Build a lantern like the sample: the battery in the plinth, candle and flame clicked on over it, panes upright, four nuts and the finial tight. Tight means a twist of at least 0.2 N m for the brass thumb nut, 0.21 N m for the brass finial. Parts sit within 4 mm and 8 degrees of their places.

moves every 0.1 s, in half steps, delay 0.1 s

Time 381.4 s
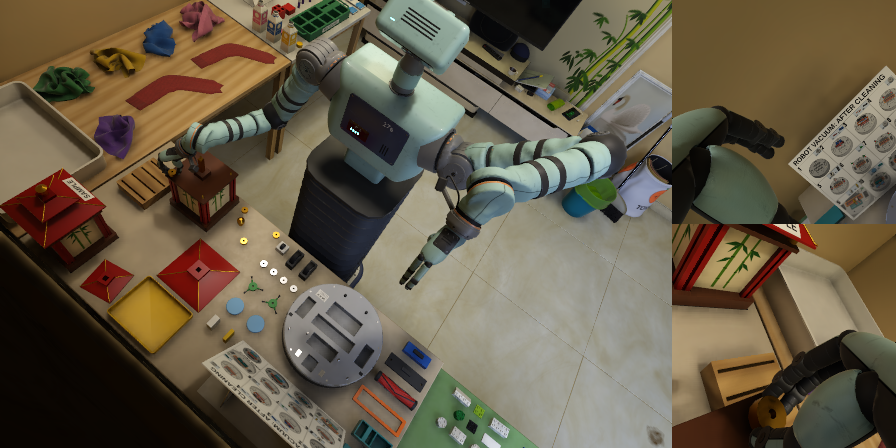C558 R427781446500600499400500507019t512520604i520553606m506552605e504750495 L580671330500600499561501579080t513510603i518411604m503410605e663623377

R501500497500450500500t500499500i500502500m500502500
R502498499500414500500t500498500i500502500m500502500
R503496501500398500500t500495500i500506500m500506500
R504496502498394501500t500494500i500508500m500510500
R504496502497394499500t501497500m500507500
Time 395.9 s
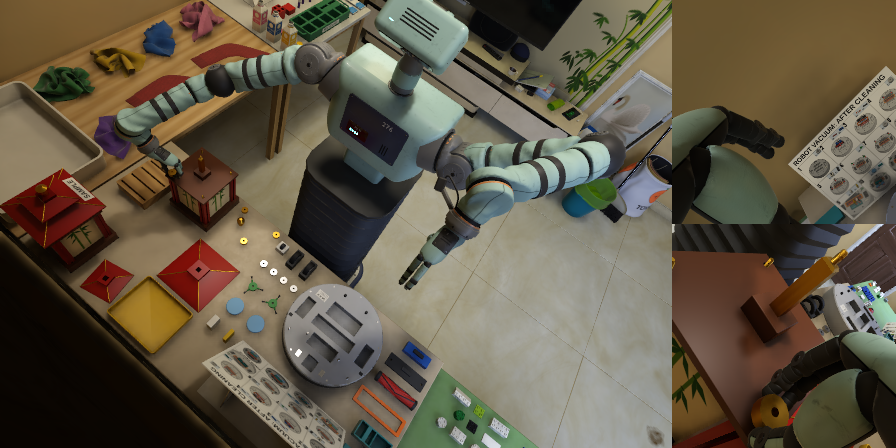C558 R427782446500600500594500466021t512521605i520554606m506554606e462717488 L580671330500600499561501579080t513510603i518411604m503410605e663623377

Rt501513497i499491498m499496498
Ri499492498
R501496502500524500500t501511498
R501498502500568500500
R501498502500598500500t501511497i498492497m500495498
R501498502498608501500t501513497i498491498m500494498
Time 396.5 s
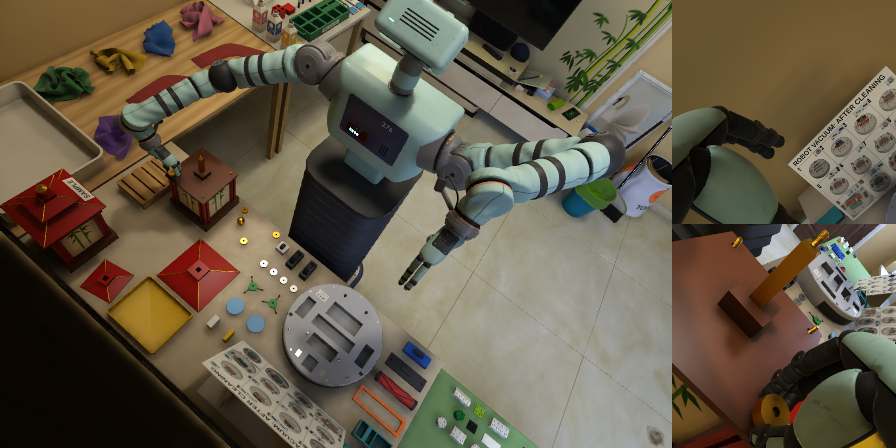C558 R427782446500600501570500429018t512523605i521553606m505554605e465718499 L580671330500600499561501579080t513510603i518411604m503410605e663623377

R501498502498608501500t502514496i498491497
R499498503497608499500m500494498
R498500501500608500500
R499500503500606500500m500493497e529484557
R503500501498604501500e541516538
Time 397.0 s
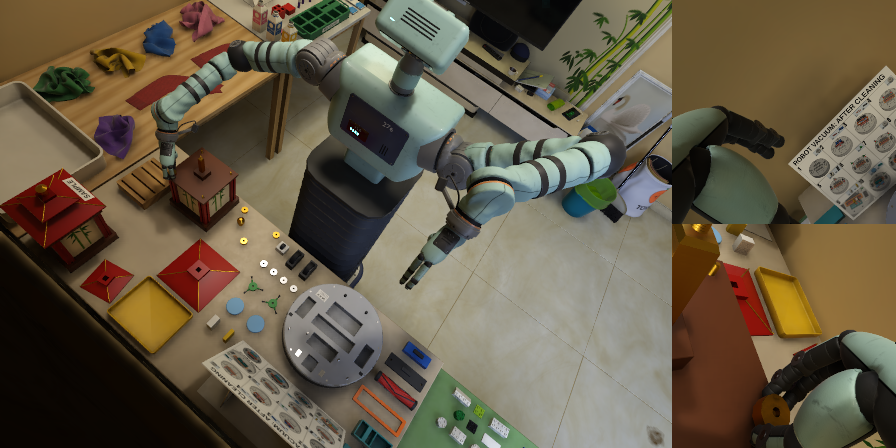C558 R427782446500600501475502403017t512523604i521553606m505554605e475716521 L580671330500600499561501579080t513510603i518411604m503410605e663623377

R504500500497604499500e561562513
R500498500498606501500
R498498501499610503500
R501498502499610503500
R501498502501610502500
